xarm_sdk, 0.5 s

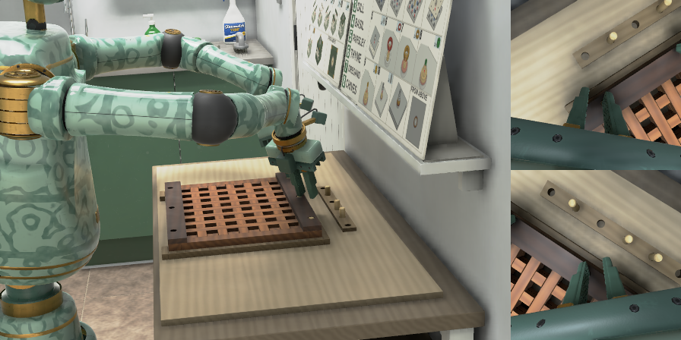R 588 -4 62, 26 25 -93, 71 -71 0, 21. L 588 153 62, 24 -25 -94, -71 -70 1, 21. Base. Camera 300 -1679 606, 10 95 -28, 99 -12 -5
right.set_servo_cartesian([587.8, -4.2, 61.7, 179.9, -21.1, 45.0])
right.set_gripper_position(165)
left.set_servo_cartesian([587.5, 152.5, 61.5, 179.5, -20.6, -45.0])
left.set_gripper_position(165)
base.move(0.0, 0.0, 0.0)

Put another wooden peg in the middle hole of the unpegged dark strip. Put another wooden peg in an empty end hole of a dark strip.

right.set_servo_cartesian([619.8, -11.7, 78.7, 179.5, -20.8, 45.1])
left.set_servo_cartesian([572.0, 126.3, 91.1, 179.8, -20.4, -45.1])
base.move(-0.1, 0.0, 0.0)
